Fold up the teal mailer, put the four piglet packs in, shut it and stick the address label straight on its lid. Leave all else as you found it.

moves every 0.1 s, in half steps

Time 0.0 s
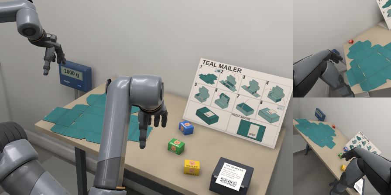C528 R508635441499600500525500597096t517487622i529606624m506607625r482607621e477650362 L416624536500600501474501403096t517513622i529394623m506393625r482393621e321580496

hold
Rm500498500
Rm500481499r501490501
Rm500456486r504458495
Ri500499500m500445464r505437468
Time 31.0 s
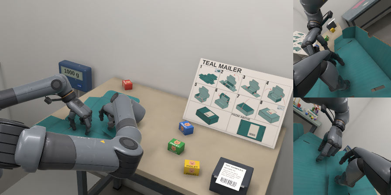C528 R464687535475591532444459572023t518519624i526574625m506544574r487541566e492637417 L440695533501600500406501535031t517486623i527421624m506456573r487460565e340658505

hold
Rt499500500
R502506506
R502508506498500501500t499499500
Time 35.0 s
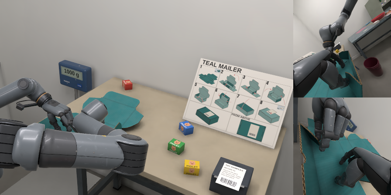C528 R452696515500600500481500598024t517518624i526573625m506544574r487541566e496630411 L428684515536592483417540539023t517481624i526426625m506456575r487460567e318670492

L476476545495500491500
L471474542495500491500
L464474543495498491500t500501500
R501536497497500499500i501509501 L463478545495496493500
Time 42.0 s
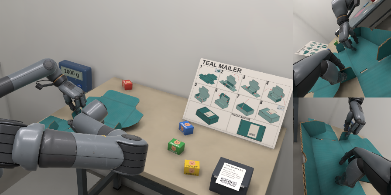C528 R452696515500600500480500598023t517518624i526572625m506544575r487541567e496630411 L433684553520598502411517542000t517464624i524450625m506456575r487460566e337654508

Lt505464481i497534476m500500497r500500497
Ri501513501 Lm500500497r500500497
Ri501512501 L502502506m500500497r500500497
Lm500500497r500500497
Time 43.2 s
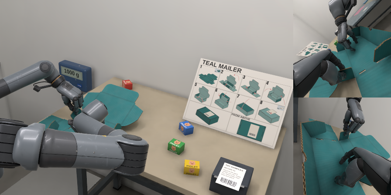C528 R452696515500600500480500598025t517518624i526575625m506544575r487541567e496630411 L432684551522597507410517541000t516462622i524451624m506456564r487458557e333657507

Rt500499500 L483500466522498490500
L483506466522498490500
Ri501511500 L483510466522498490500
L485516465520498491500
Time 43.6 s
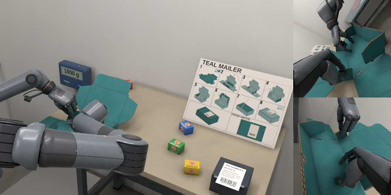C528 R451696515500600501480499598027t516517624i526576625m506544575r487541567e496630411 L428684544531591528411517541000t515462622i524451624m506455563r486458556e321664500

Rt501501501 L486524467520496491500
Ri501508501 L487532469516498492500
Rt502502500 L490538472509500497500
Ri500505501 L493536481504500501500
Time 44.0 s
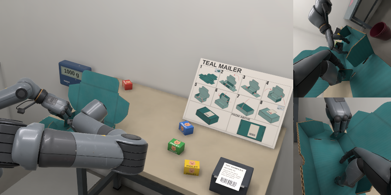C528 R451696515500600500480500598028t517517624i526578625m506544575r487541567e496630411 L424688539535585540411518541000t514461622i524450624m506455563r486458556e312669491

Rt501503500
Ri500503501 Lt510467483i497536475
L504518501
Rt502504500i500502500
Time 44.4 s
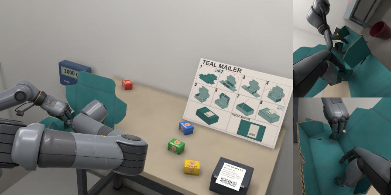C528 R451696515500600501480499598028t516517624i526578626m506544575r487541567e496630411 L424688538535584541411518541000t514461622i524450624m506455563r486458556e311670490

Ri500501500 L504518501490502508500
L506522504479502514500
Ri500499500 L506522506473502518500
Rt502505500i500498500 L506522506470502522500
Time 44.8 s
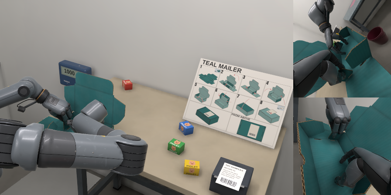C528 R451696515500600501480499598028t516517624i526579625m506544575r487541567e496630411 L424689538530590531410516540000t514461622i524450624m506455563r486458556e314668493

Ri500497500 L507524508470502522500t511467483i498536474
L507524508470502522500
Ri499496500 L507524508470502523500
Rt502506500i499495500 L507524508470502523500
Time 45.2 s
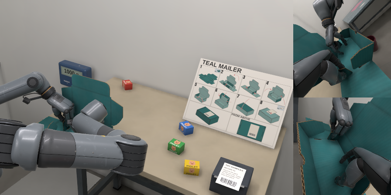C528 R451696515500600501480499598028t516517624i526578625m506544575r487541567e496630411 L424691538517598512408511537000t516462622i524450624m506455563r486458556e321664500

Ri499494500 L507522508471500521500
Ri499493500 L505524507471500521500
Rt502507500 L504526505476502517500
Ri499492500 L503530501485502512500
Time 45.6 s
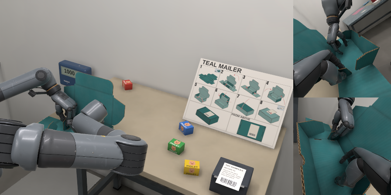C528 R451696515500600501480499598028t516517624i526578626m506544575r487541567e496630411 L425691538505600495407507536000t516462622i524451624m506455563r486458556e328660504

L500532500t506466482i497535476
Rt503508499i499491499
Ri499490498
hold
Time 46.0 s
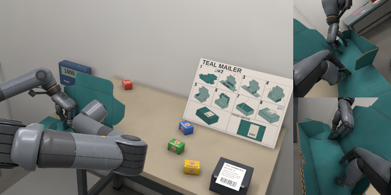C528 R451696515500600501480499598027t516517624i526576625m506544575r487541567e496631411 L424691538505600495407506536000t514462622i524451624m506455562r486458556e329660504

Rt503509499i499491498
hold
hold
Ri500499501e495526491
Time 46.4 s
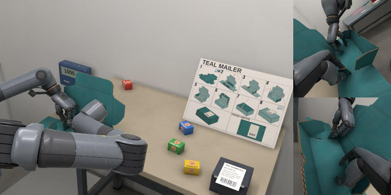C528 R452696515501600500480501598021t517519623i526569624m506544575r487541567e496630411 L424691538505600495407506536000t514462622i524451624m506455562r486458556e329660504

R504536501i500500501e488554483
Ri500502501e479578476
R502536499i500503501e470586477
Rt503507500i501504501e465586479
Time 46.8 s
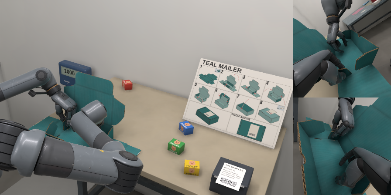C528 R452696515500600500481500598021t517519623i525569624m506544575r487541567e493642408 L424691538505600495407506536000t514462622i524451624m506454562r486458556e328660504

Ri501505501e456588480
Ri501506501e449586482
R501538502498500501500i501507501e441586485
Ri501508501e436582489
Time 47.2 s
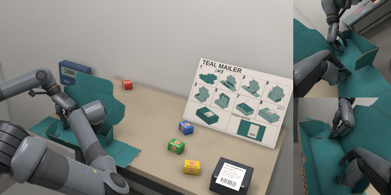C528 R452695515500600500481500598021t517520623i526569624m506544575r487541567e484658406 L424691538505600495407506535000t514462622i524451624m506455562r486458556e328660504

Ri501509501e447562489
Rt503505500i501509501
Ri501510501
Ri501510501
Rt503504500i501511501 L501530502
R501536502
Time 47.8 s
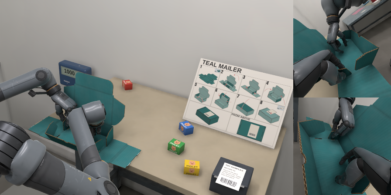C528 R452695515500600500481500598021t517520623i526572624m506544575r487541567e478664406 L424691538505600495407506536000t514462622i524451624m506454562r486458556e328660504

R499516503498496501500t503503500i501511502
R499490503498494501500t503501501i501512502
R503454508503494501500t501492501i502517501
R512418509505494502500t498490500i501506499 L500530500
